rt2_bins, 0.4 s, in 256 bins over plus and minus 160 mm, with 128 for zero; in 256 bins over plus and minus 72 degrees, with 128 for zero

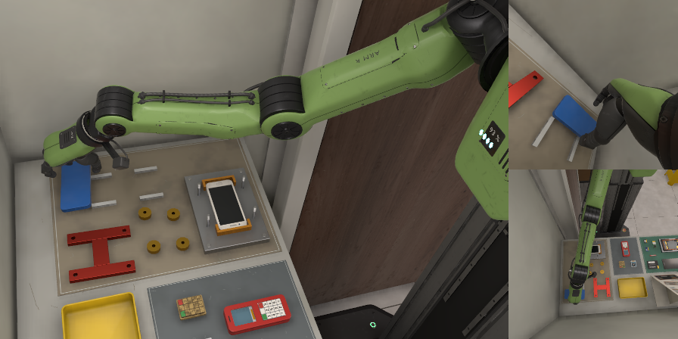R 677 -391 879, -7 -32 -95, 100 -8 -5, 45, tips 15 6 124, 15 88 125, 6 44 74, -10 40 66. Base. Camera 619 355 1706, -27 -61 -74, -95 28 11

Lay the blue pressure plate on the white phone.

0 129 128 123 129 128 128 135 128 128 128 128 128 128 128 128 128 128 128 128 128 128 128
